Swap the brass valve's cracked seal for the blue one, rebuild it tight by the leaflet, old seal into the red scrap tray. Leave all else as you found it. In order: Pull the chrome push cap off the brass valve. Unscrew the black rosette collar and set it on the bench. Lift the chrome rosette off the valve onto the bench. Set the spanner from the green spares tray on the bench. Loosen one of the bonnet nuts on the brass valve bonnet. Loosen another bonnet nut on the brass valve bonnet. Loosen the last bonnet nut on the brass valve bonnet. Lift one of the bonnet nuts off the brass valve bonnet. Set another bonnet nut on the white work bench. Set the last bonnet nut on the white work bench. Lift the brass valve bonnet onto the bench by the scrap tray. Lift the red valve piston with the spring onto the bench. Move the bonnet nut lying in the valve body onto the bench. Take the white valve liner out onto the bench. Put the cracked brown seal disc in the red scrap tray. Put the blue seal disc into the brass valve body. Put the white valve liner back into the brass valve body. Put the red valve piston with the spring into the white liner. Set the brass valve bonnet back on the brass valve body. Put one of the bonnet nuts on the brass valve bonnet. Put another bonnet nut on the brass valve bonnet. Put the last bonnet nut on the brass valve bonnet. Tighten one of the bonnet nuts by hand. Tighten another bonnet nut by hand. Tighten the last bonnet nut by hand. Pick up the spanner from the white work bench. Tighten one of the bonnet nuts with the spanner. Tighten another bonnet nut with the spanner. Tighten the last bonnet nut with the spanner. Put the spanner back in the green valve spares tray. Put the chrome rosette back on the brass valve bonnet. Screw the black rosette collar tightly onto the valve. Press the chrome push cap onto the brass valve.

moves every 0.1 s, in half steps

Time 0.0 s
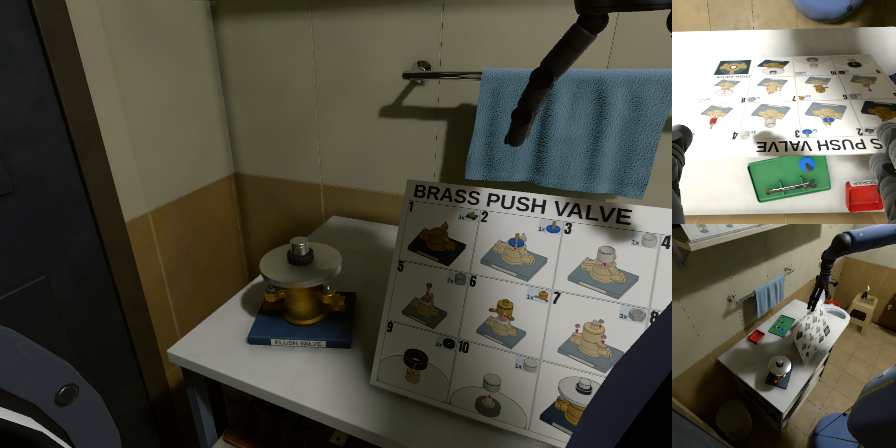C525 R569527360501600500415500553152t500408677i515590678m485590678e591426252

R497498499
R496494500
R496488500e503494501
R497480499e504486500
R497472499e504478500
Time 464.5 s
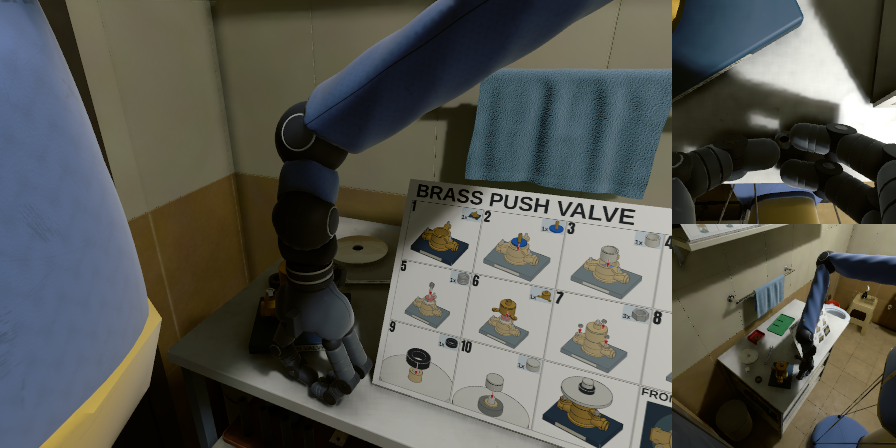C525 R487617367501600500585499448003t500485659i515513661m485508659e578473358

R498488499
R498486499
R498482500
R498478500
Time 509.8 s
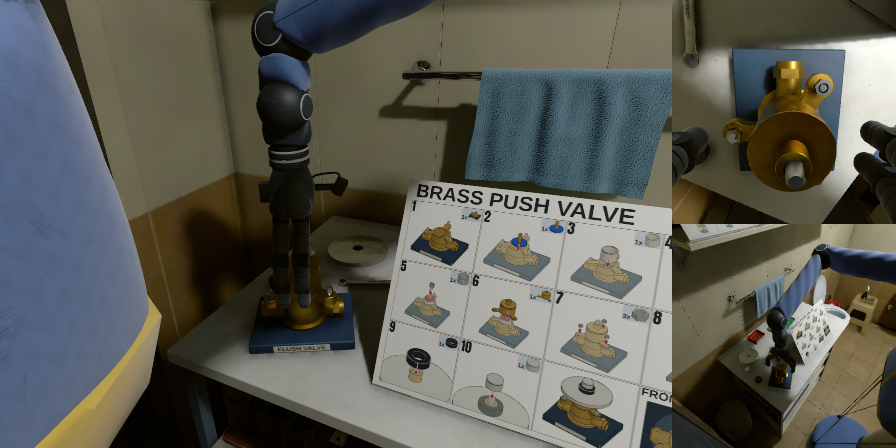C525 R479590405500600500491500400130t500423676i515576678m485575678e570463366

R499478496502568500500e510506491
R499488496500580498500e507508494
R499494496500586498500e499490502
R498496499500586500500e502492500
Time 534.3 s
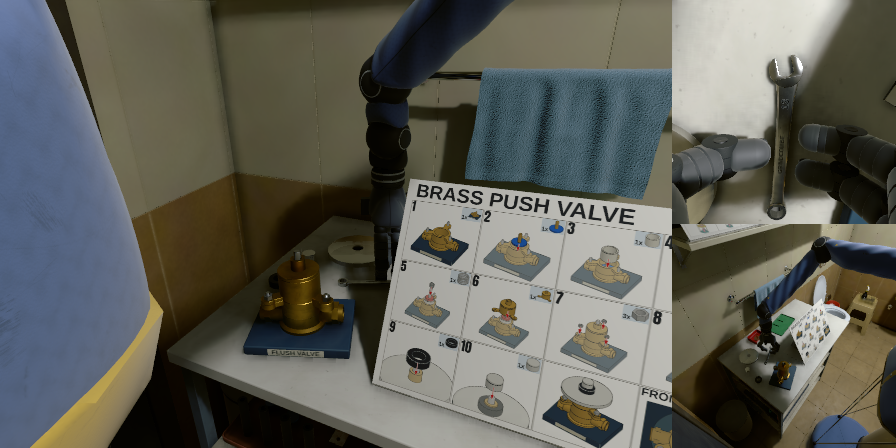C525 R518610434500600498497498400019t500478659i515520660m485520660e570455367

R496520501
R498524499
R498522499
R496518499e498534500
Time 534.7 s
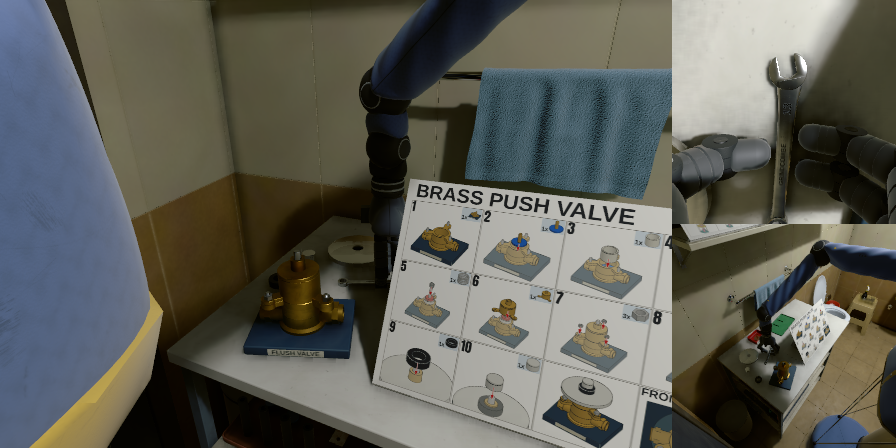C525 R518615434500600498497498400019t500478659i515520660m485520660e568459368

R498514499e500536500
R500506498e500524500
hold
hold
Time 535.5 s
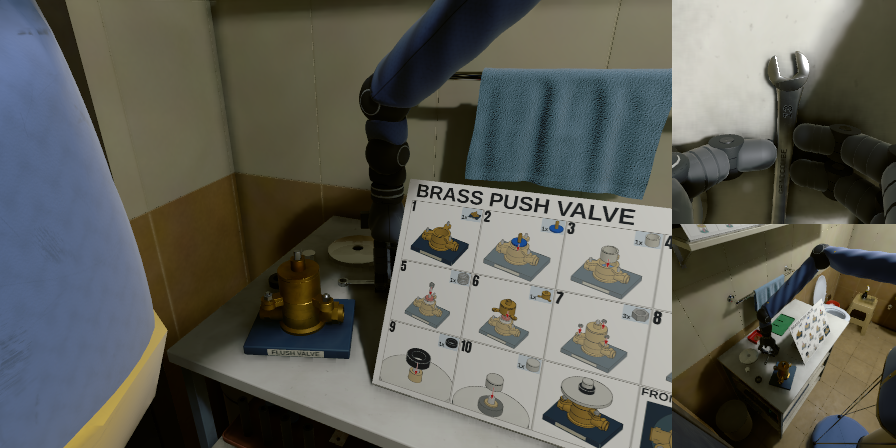C525 R518617434500600498497498400010t500483658i515516660m485515660e569463367

Rt500503500i500495500m500495500
Rt500503500i500499500m500495500
Rt500500499i500499499m500500499
Rt500501498i500498498m500499498
Rt500502498m500498498
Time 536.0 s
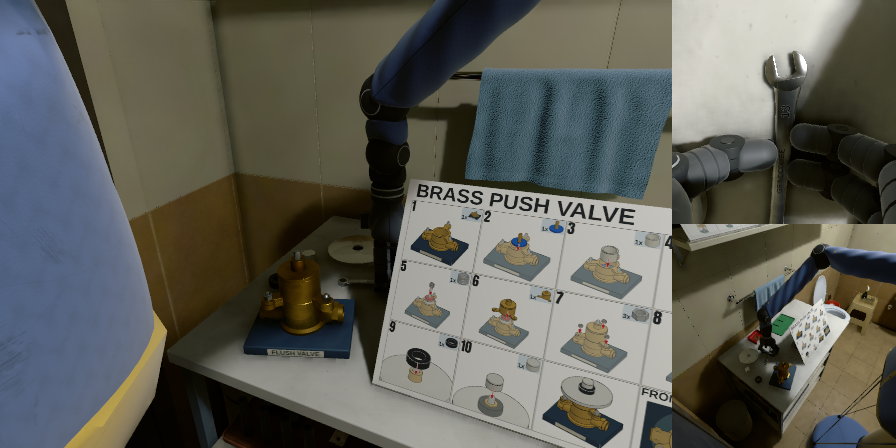C525 R518617434500600498497498400007t500484658i515514659m485513659e569463367

Ri500497499
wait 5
R498492499
R498486499
R498478500
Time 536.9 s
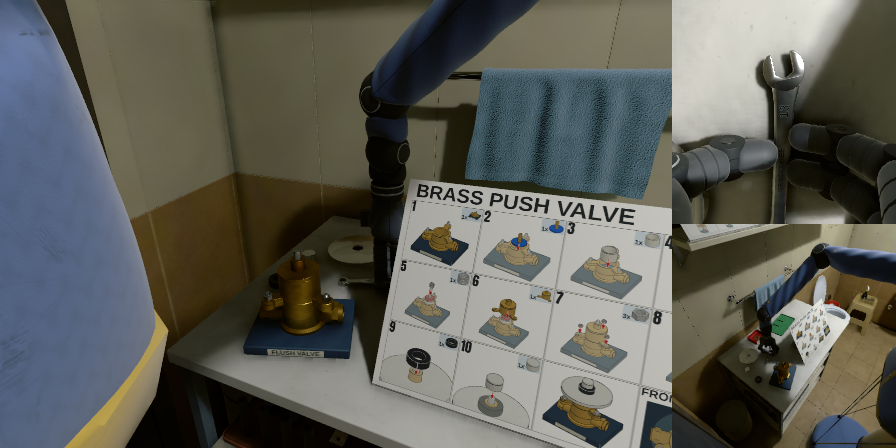C525 R518616434500600498497498400007t500484658i515513660m485513659e569462367

R498472500
R498468500
R498472499
R498482499
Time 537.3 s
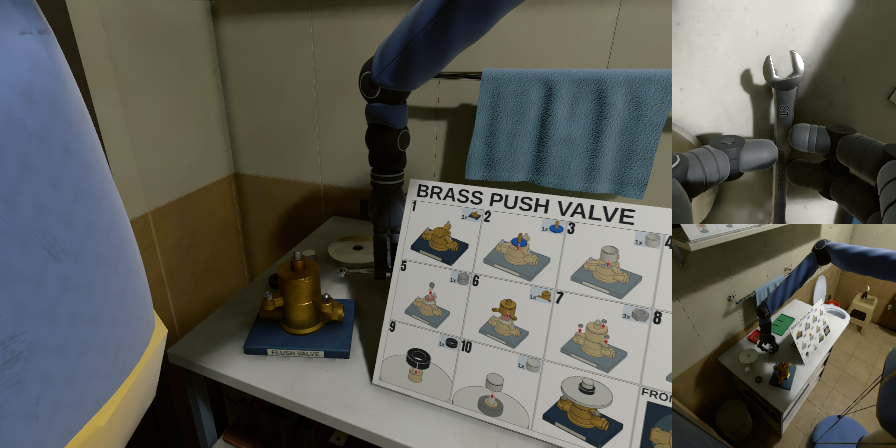C525 R518610434500600498497498400007t500484658i515513660m485513659e571458366

hold
R498496500
hold
hold
hold
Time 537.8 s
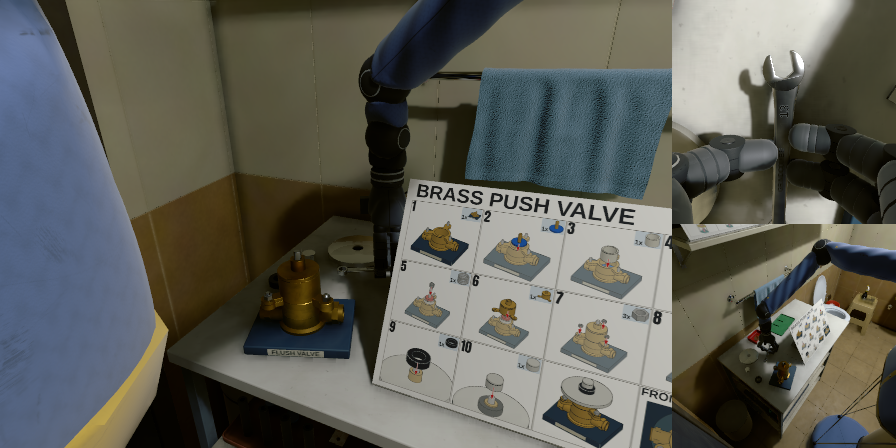C525 R518610435500600498497498400007t500484658i515513660m485513659e571458366

R498484499t500504498i500497499m500497499
R498468499
R498444499m500496499
R498422499t500504498
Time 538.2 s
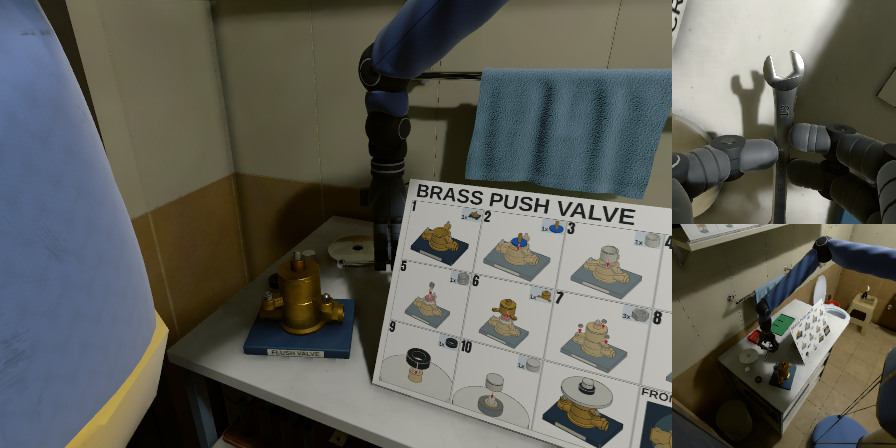C525 R518604434500600498497498400006t500484658i515513660m485513660e572454365

R496402499i500496498
R496394499498500499500e505428495
R488396495498496499500m500496498
R477406483498486500500
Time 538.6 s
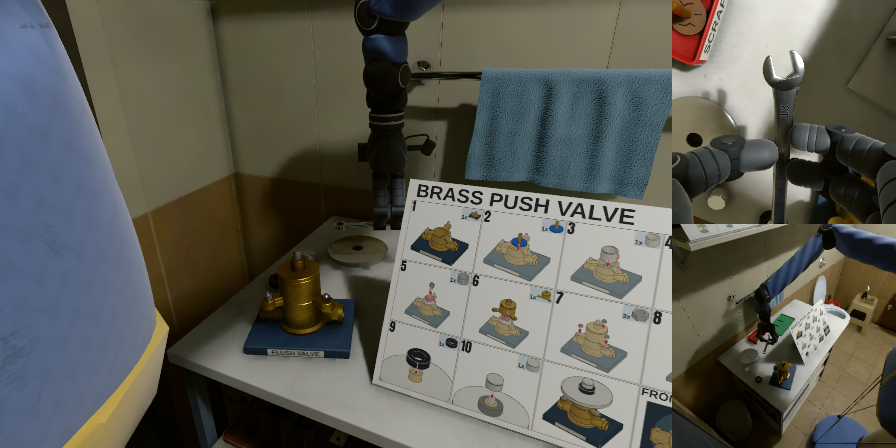C525 R517582434500600498498498400006t500484658i515513660m485512660e575438363

R456434461496468501500
R436462442496452499500
R423484430496442499500
R422494424496436499500e466476521
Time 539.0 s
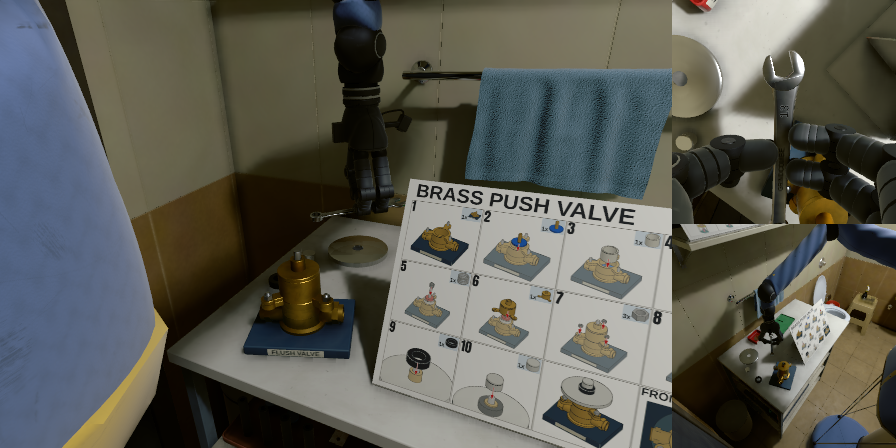C525 R505573423502600497530496405006t500484658i515513660m485512660e573429363

R431496422496438499500e467474518
R447496418494440499500e478478512
R469496409496440499500e496478499
R483496397496440499500e504480493
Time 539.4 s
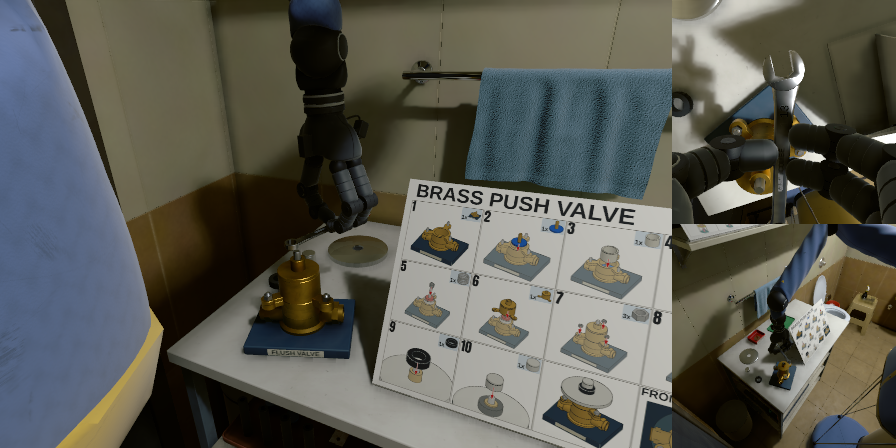C525 R494573404505600496570493429006t500484658i515513660m485512660e568423366

R490498385496436499500e527510483
R493500386496434499500e529524485
R495526411498448499500e516532496
R496550443498464499500e500546508
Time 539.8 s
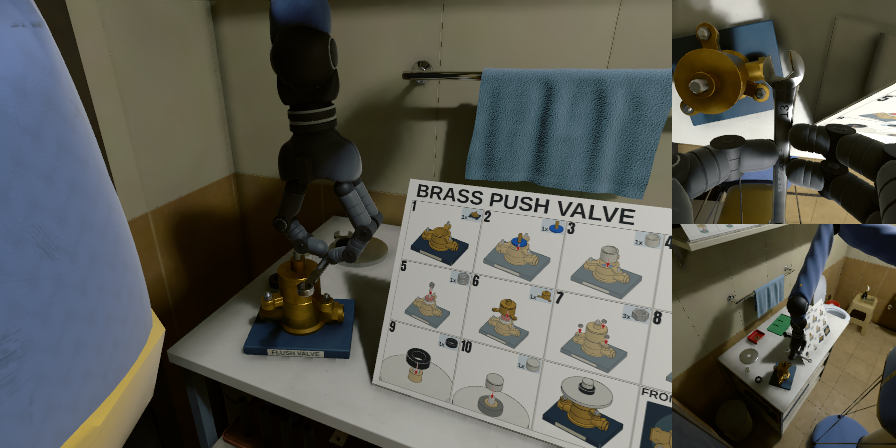C525 R493575382508600498594492468006t500484658i515513660m485512660e571426364

R495568470496482499500e515586502
R496570491e522596497
R499556496
R500530498
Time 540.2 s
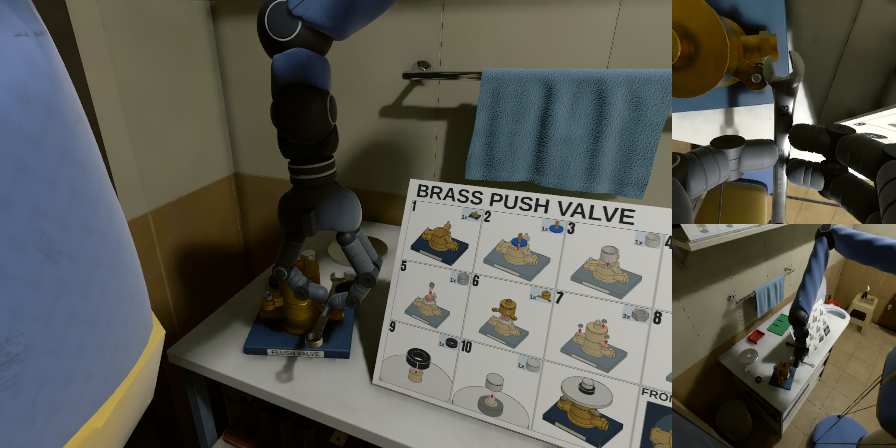C525 R493589378508600496597491476006t500484658i515513660m485512660e573442365

R497512497
hold
R498498500502500500500
hold
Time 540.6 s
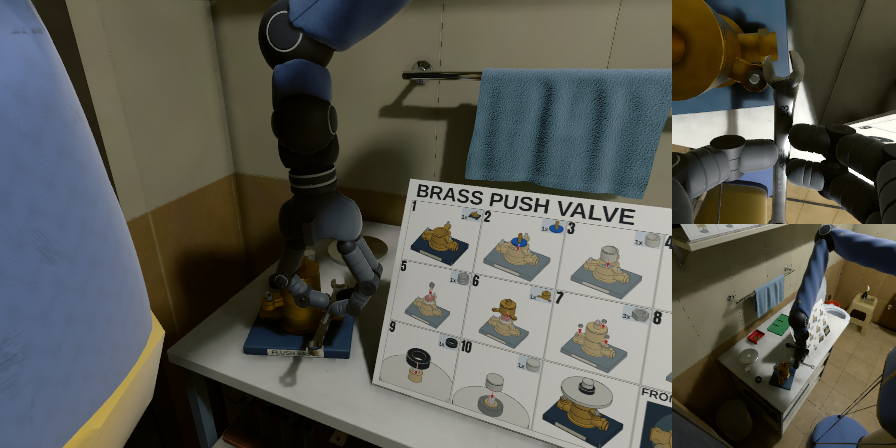C525 R493591378508600497597491475006t500484658i515513660m485512660e573444365

hold
R498496500
R498496499500498500500
R495498489500488498500
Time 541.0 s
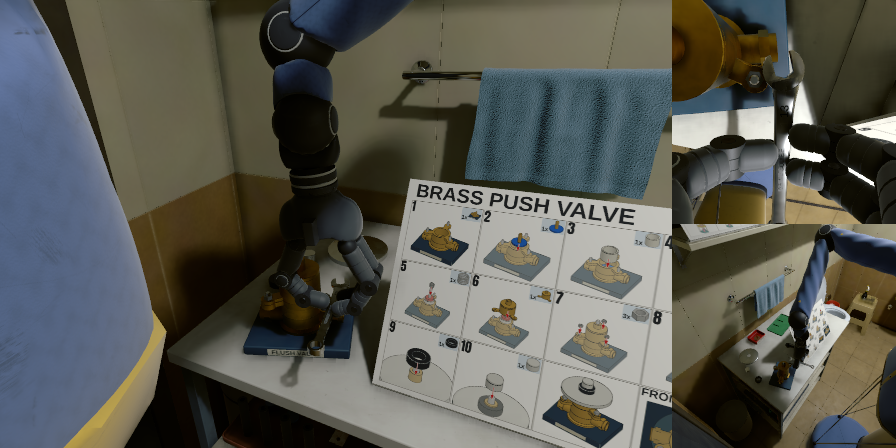C525 R493591378509600497597491477006t500484658i515513660m485512660e573444365

R495502479499478496500
R493506473499470496500
R493508471497466497500
R496510483499478496500e497518503
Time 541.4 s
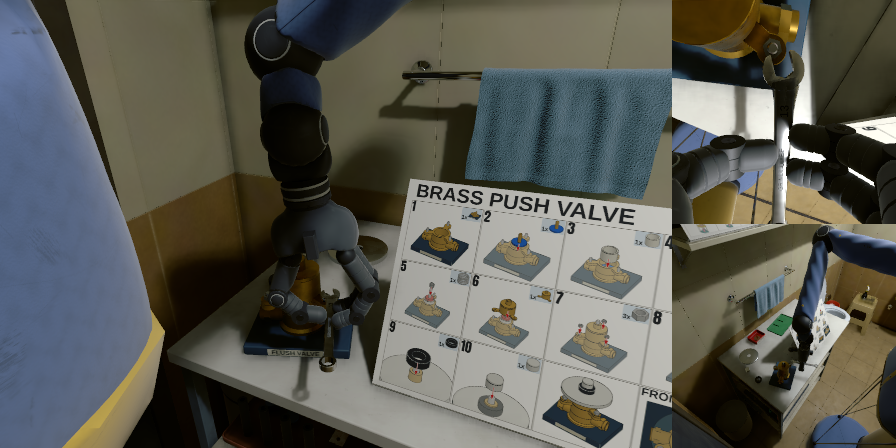C525 R493593373512599498599488499006t500484658i515513660m485512660e570444367

R497512495500492498500e507530496
R497510497e518532491
R498508499e518530489
R498508499e512526491
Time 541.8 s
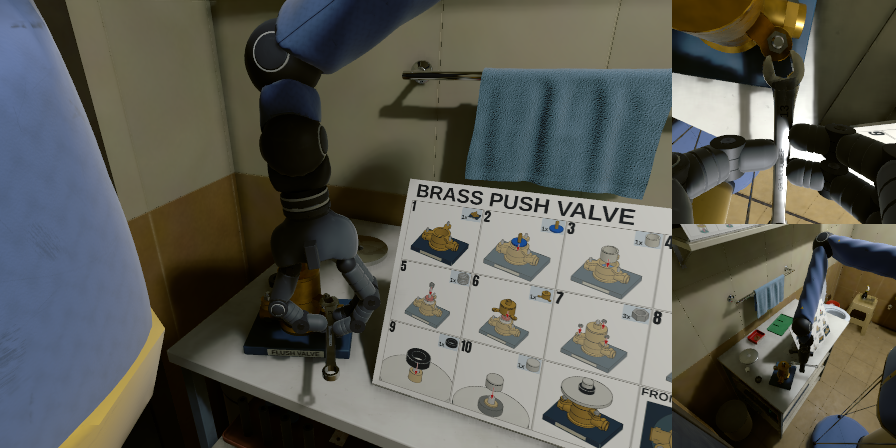C525 R493596373512599498599488501006t500484658i515513660m485512660e571451366

R496502501
hold
hold
Rt500504499m500495497
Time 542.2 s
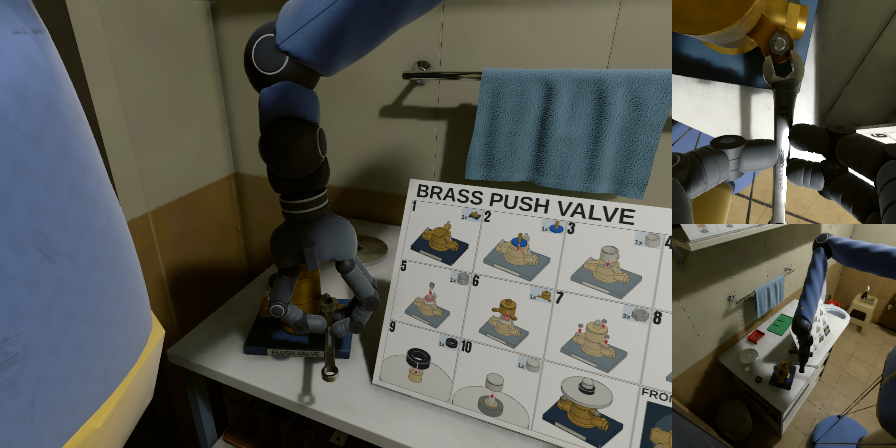C525 R492596373512599498599488500006t500484658i515513660m485512660e571452366

hold
hold
R498498500
R499498502
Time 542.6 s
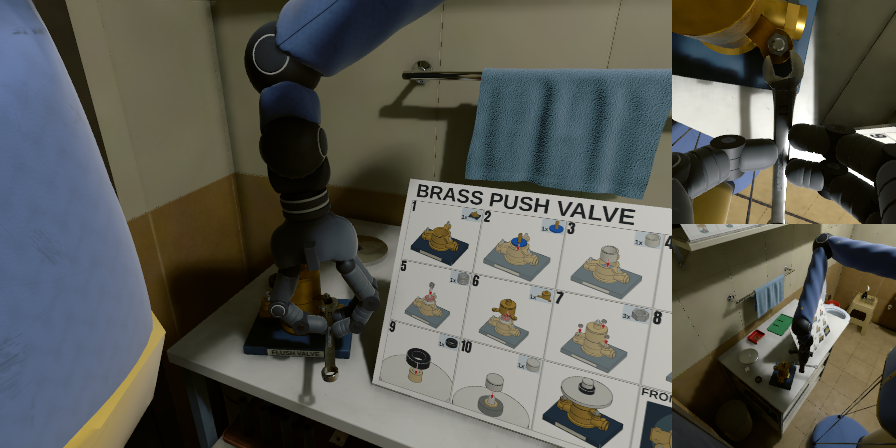C525 R493596373512599498599488500006t500484659i515512660m485512660e571452366

hold
R496498501
hold
R497496503
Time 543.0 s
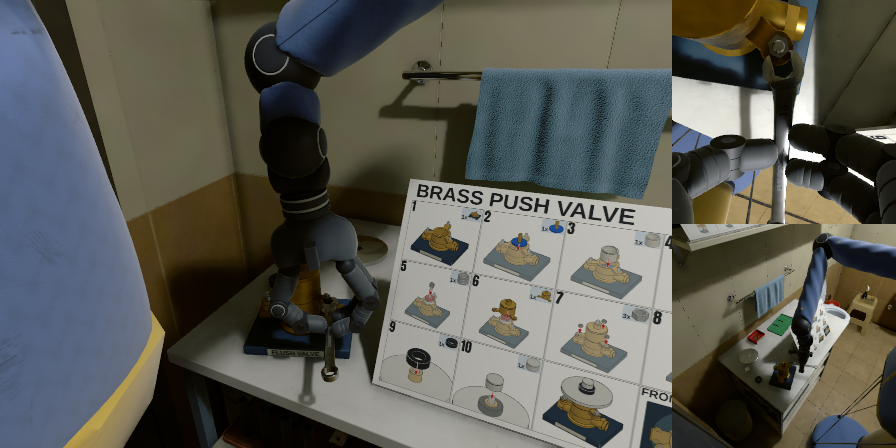C525 R492597373512599498599488500006t500484659i515512660m485512660e571452366

R497496503
R497498503
R497498503
hold
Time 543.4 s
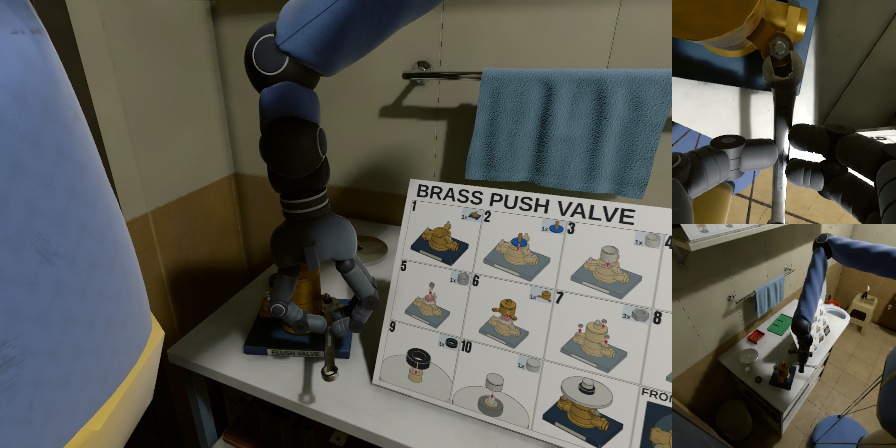C525 R492596374512599498599488500006t500484659i515512660m485512660e571452366

hold
hold
R492496502500508500500t500505497i500497499
R486496501500516500500
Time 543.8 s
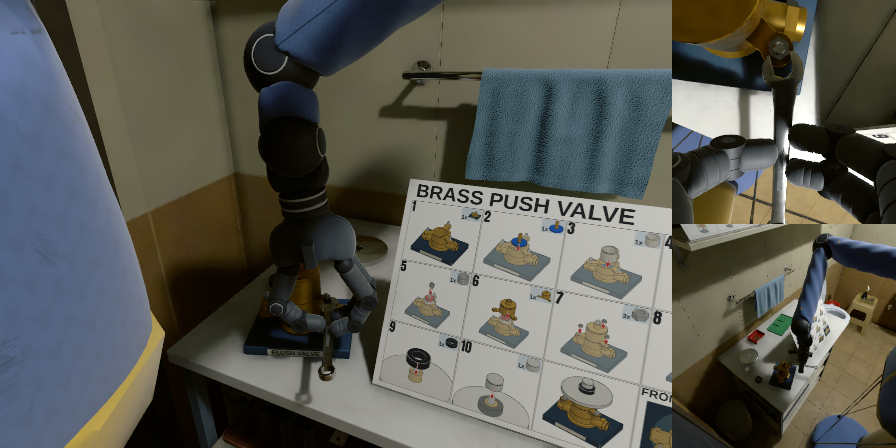C525 R492596373512599497599488497006t500484659i515512660m485512660e571452366

R484498502500518500500
R486498503500518500500
R486498503502518500500
R484498504502520500500
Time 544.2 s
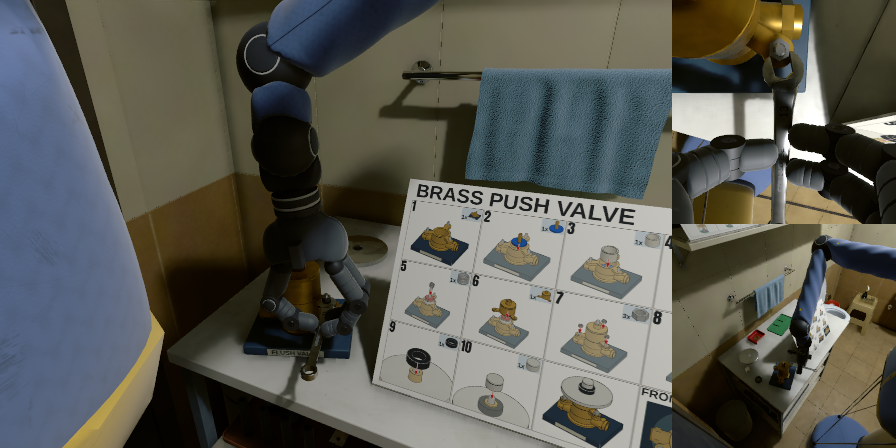C525 R489596374511599496598488483006t500484659i515512660m485512660e570454367

R484496504500520500500
R486498503500518500500
hold
R496496501500504500500
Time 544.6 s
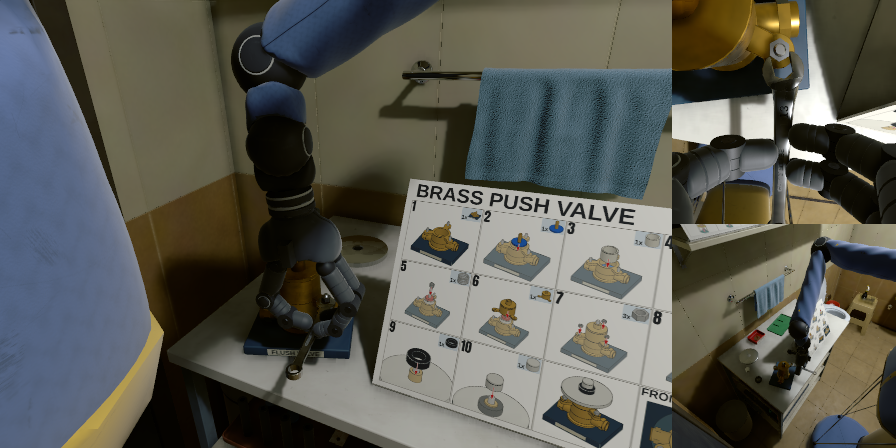C525 R487597374511599495596488473006t500484659i515512660m485512660e569455368

hold
hold
R492498502500508498500
R486498503500518498500
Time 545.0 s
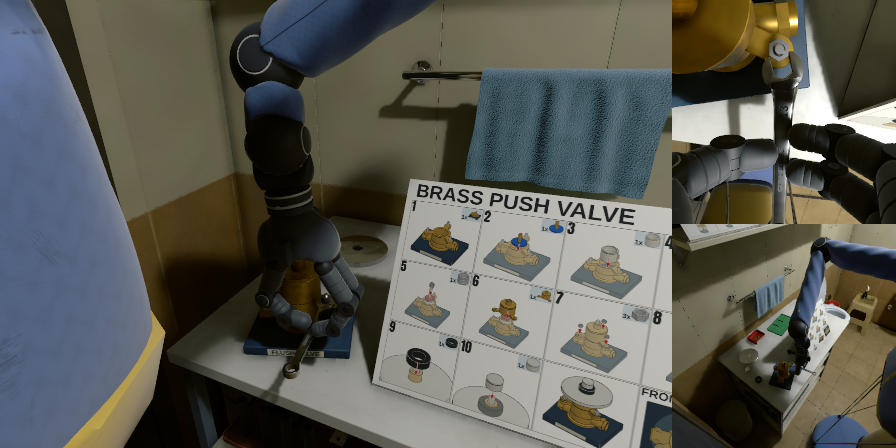C525 R486596374511599494594488469006t500484659i515512660m485512660e568455368

R485498506502520500500
R485498506502520500500
R485496506500522500500
R485498506500522500500e495500503
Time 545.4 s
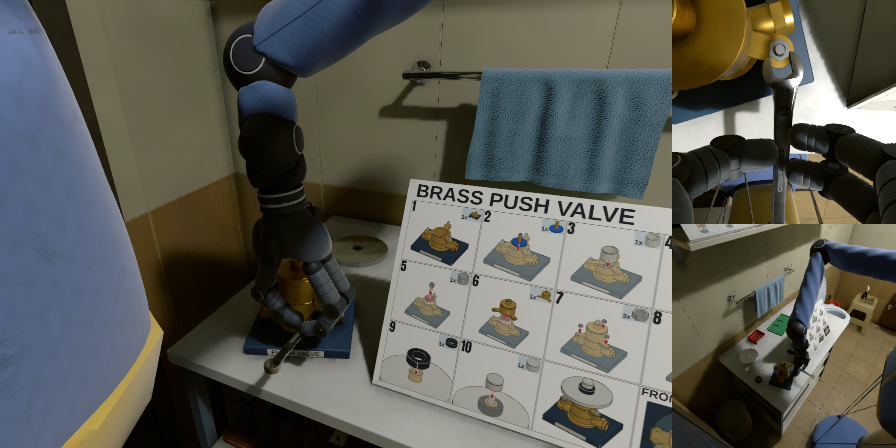C525 R483596375510599493588488455006t500484659i515512660m485512660e567457369

R487498505500520500500e496504501
R485496508500520500500e498506500
R485498508500522500500e498508500
R487498507502520500500e503512497
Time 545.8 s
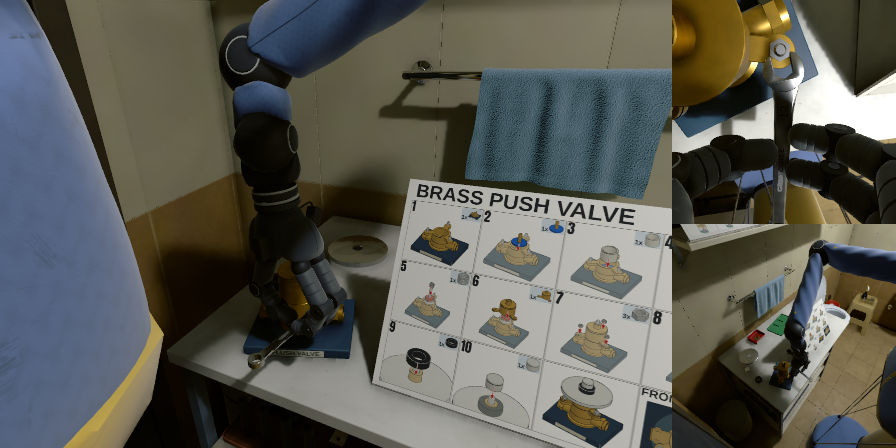C525 R481596376509599491580488442006t500484659i515512661m485512660e566458370

R493498504502512500500e503506497
R498498500500504500500
R498496500
hold
hold
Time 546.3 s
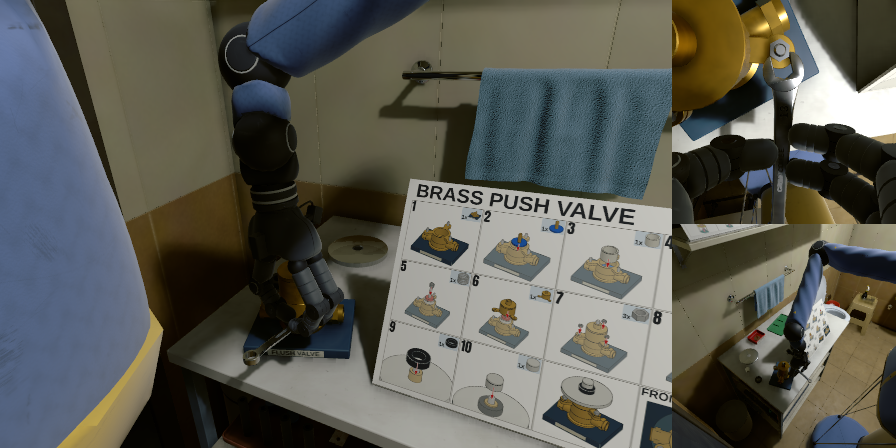C525 R480596376508599491579488439006t500484659i515512661m485512660e566458370

R498496499
R497494495
R496492491
R495492489500498500500
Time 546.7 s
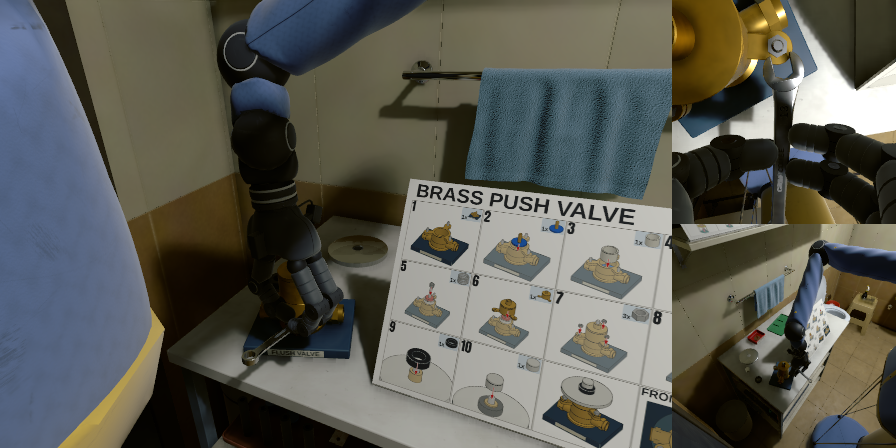C525 R480596375508599491579488439006t500484659i515512661m485512660e566458370

R509494485500478500500
R525496484500458500500
R532498486500450500500
R532498488500450500500
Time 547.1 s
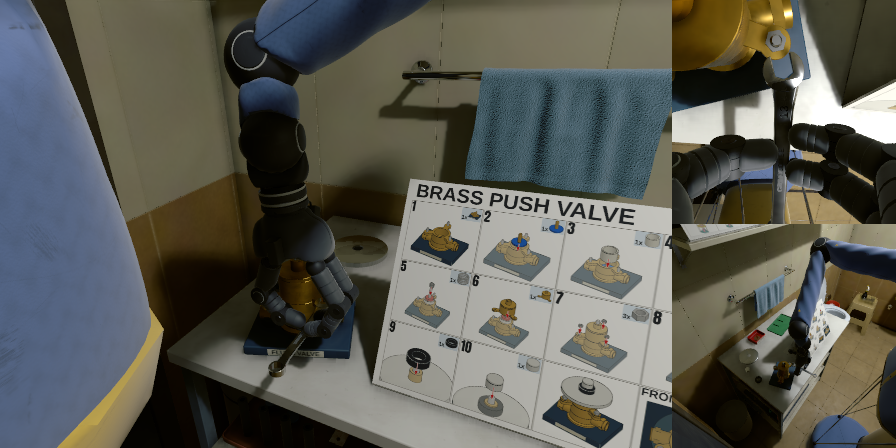C525 R486595372510599494593488466006t500484659i515512661m485512660e568456368

R533496492500450500500
R534496498500448500500
R533498500500448500500e523476486
R532498503500452500500
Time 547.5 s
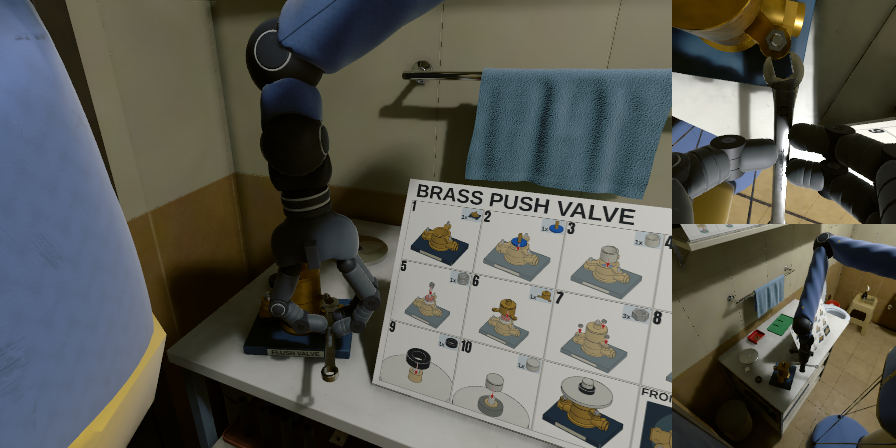C525 R494596372512599499599488504006t500484659i515512661m485512660e572451365

R518496506500472498500
R501498504
R495502503500500500500
R496504501
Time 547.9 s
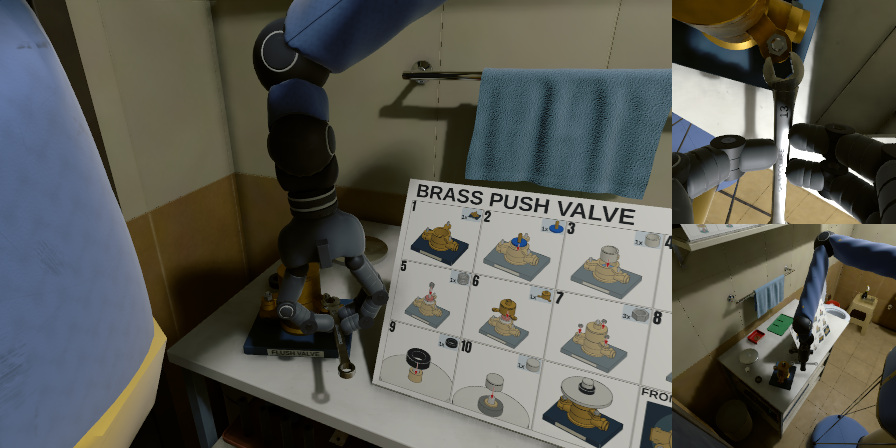C525 R495596373512599499598488512006t500484659i515512661m485512660e573450365

R498502500
hold
hold
R496498499
hold
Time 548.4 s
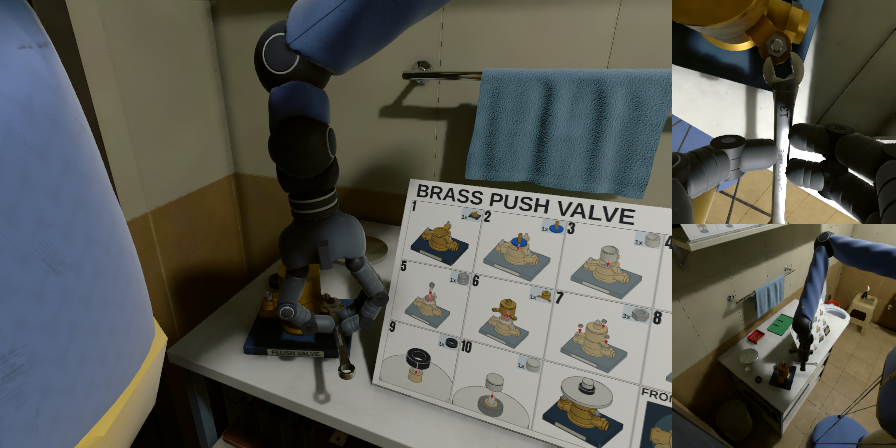C525 R495596374512599499599488512006t500484659i515512661m485512660e573451365

hold
R496496499
hold
R496498501
R496498501
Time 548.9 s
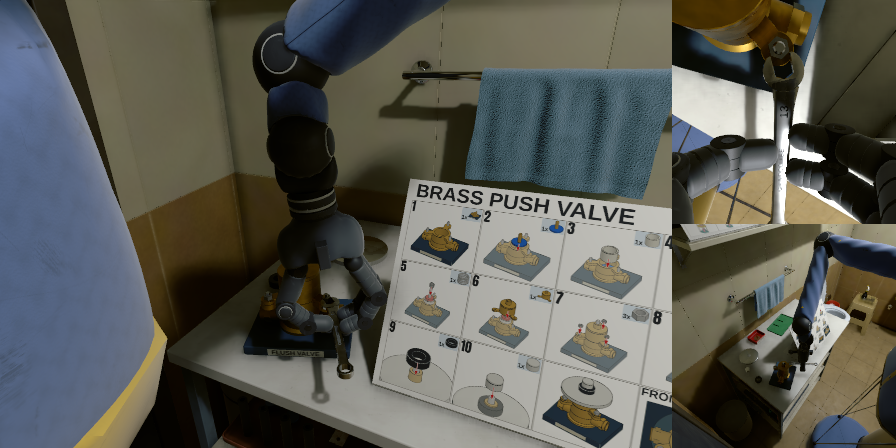C525 R495596374512599499599488512006t500484659i515512661m485512660e573451365

R494498501
hold
R496496501
hold
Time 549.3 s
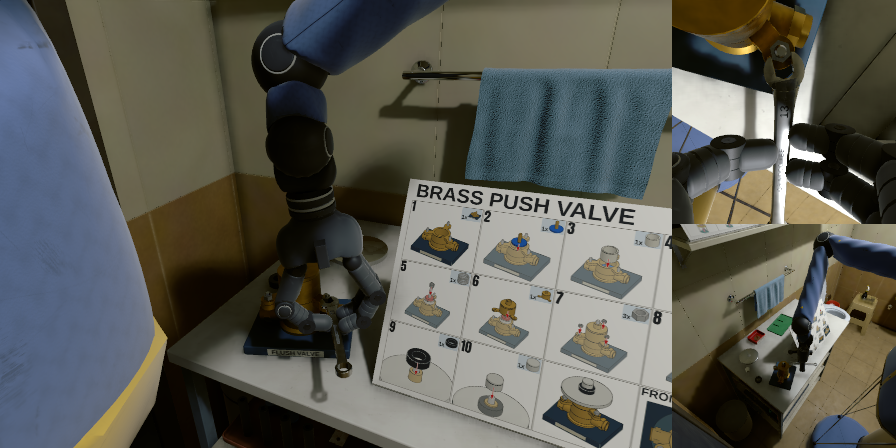C525 R494596374512599499599488512006t500484659i515513661m485512660e573451365

hold
hold
R495498503t500508495i500494496m500494497
R493498506500498500500t500511493i500492495m500492496
R494498508
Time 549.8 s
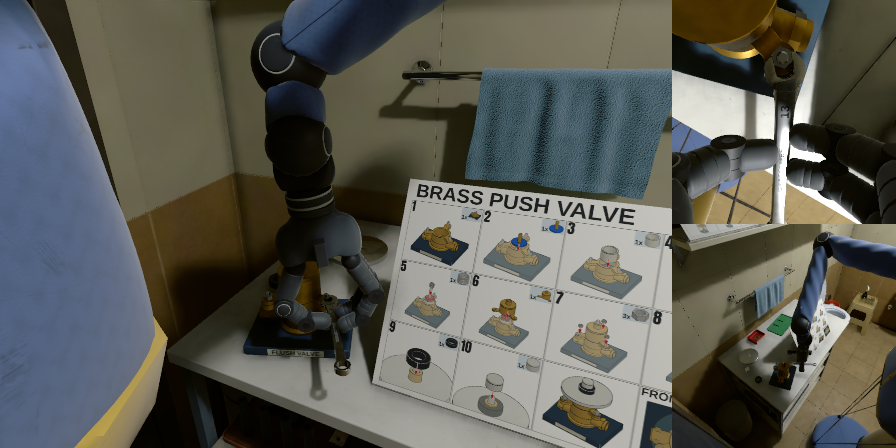C525 R494596375512599499598488513006t500484659i515513661m485512660e572451365

R493496506t500511494i500491495m500491496
R493496506
R493496506500502500500
R488496503500512500500
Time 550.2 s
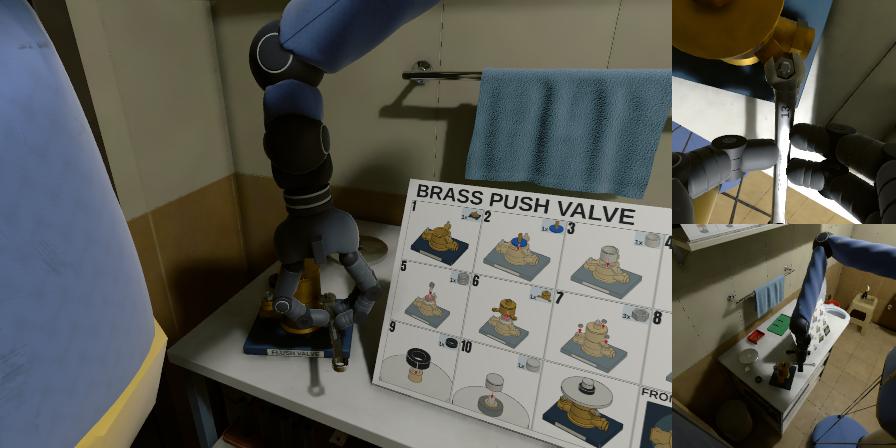C525 R493596377512599499599488511006t500485659i515513661m485513661e571451366

R485496499500522500500
R479498499501534498500
R473498500501542498500
R472496503500544500500
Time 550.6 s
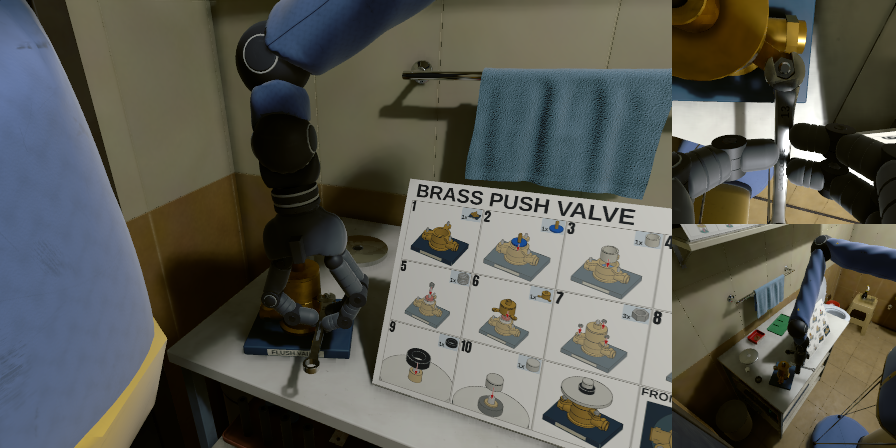C525 R488596377512599496598488484006t500485659i515513661m485513661e569453368

R472498505500546500500
R473498507500546500500
R475496508500544500500e491510504
R479498507502536500500e493506504
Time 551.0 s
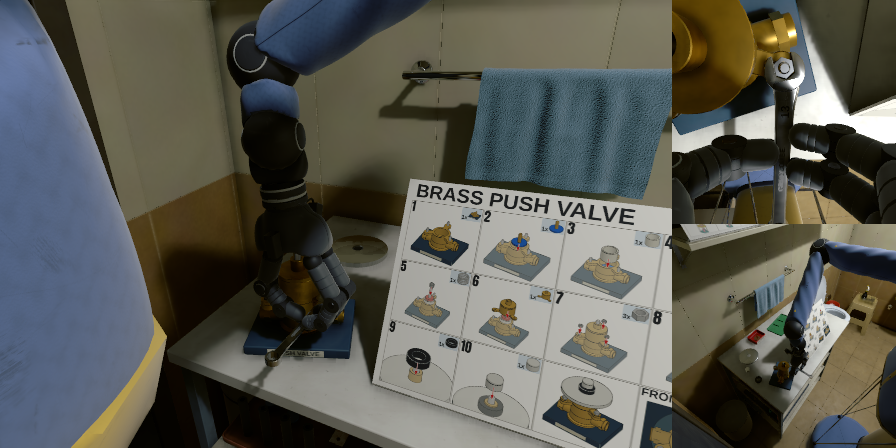C525 R483596378510599492587488452006t500485659i515513661m485513661e567457369

R483498506502528500500e496510501
R490498502500516500500e503508497
Re503504497
hold
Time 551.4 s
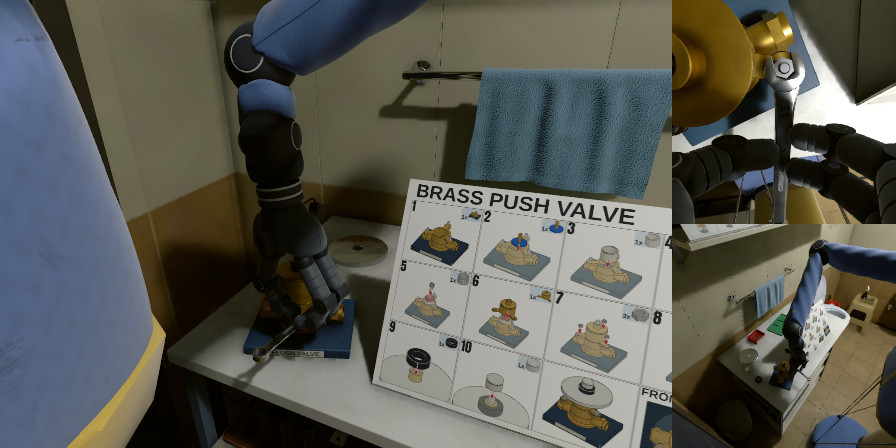C525 R482596379509599491582488444006t500485659i515513661m485513661e566458369

R498496499
R496496501500502500500
R491498504500516500500
R483498508502530500500
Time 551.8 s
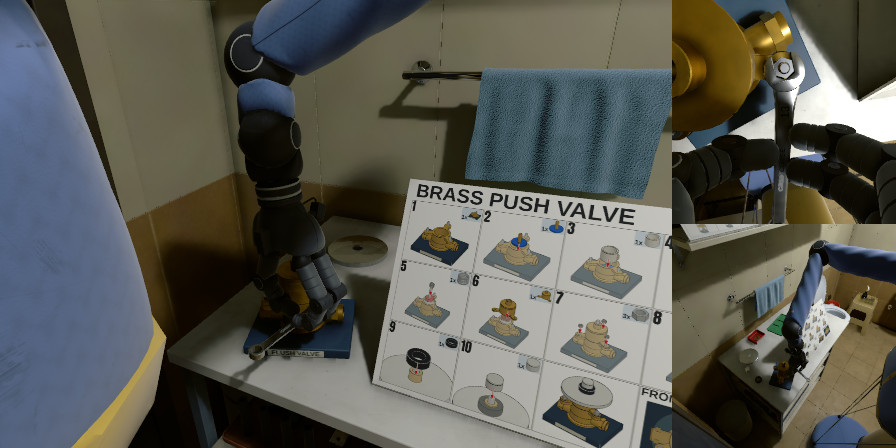C525 R481596380508599491577488437006t500485659i515513661m485513661e566458369

R481498513502538500500
R482498513500536500500
R489498507500522500500
hold
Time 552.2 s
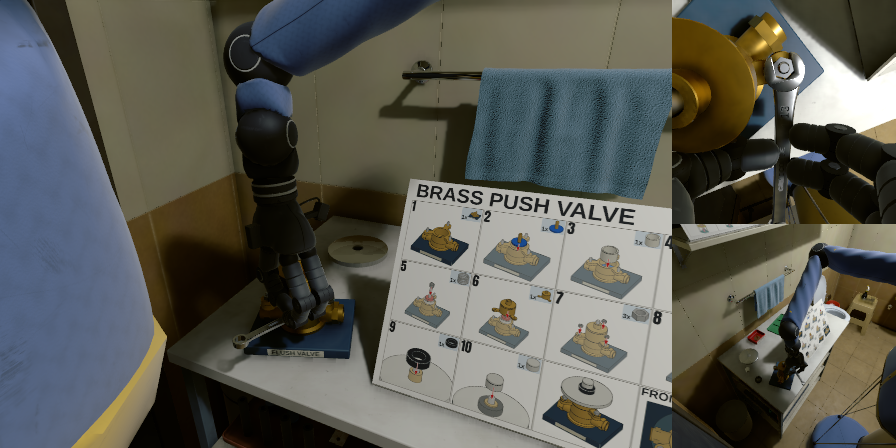C525 R478596382506599490562488422006t500485659i515513661m485513661e566461369

hold
R498496499
hold
R500498498500496500500
R499498496500492500500
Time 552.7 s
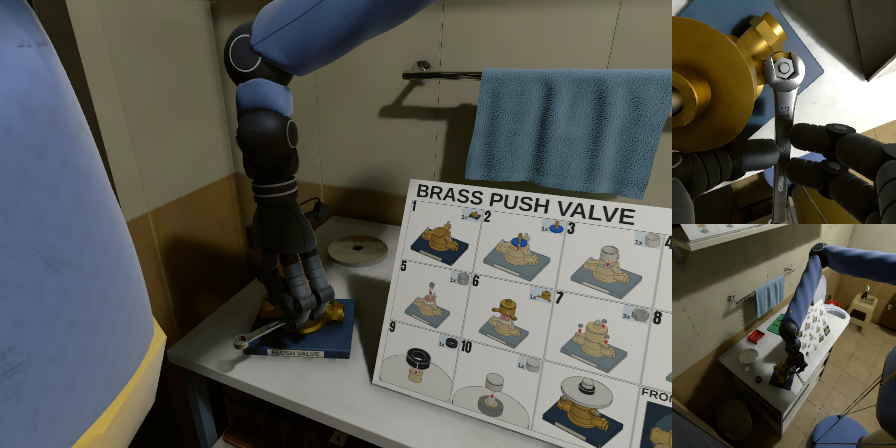C525 R479596381506599490564488424006t500485659i515513661m485513661e566461369

hold
hold
R495496497
R492496494
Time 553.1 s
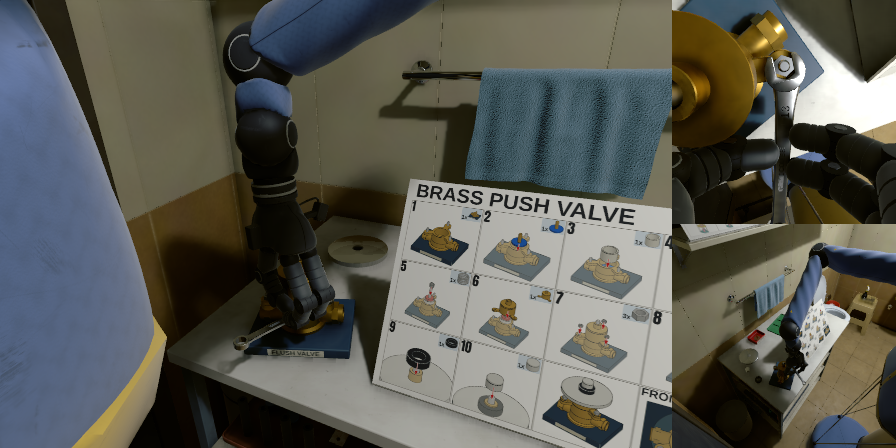C525 R478596381506599490565488425006t500485659i515513661m485513661e566461369

R492498492
R491498490
R491496490
R491494490
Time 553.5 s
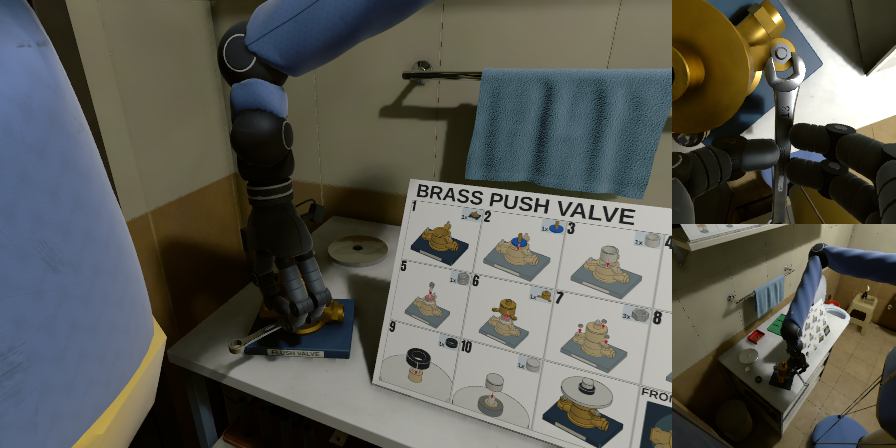C525 R477596379506599490565488424006t500485659i515513661m485513661e566461370

R492496494
hold
hold
Rt500510494m500490494
Rt500509495
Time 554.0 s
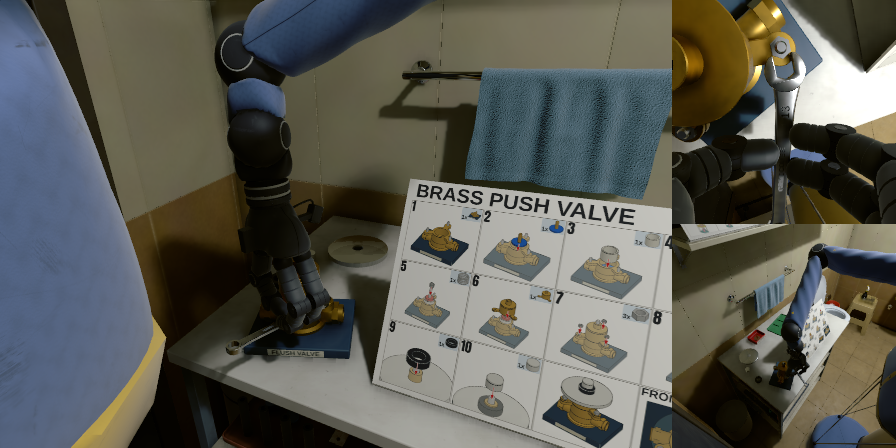C525 R477596379506599490565488424006t500485659i515513661m485513661e565461370

R498496499t500508495i500492495m500492495
R497496497t500507496i500493496
R494496493t500506496m500493496
R495494489500494500500t500506497i500494496
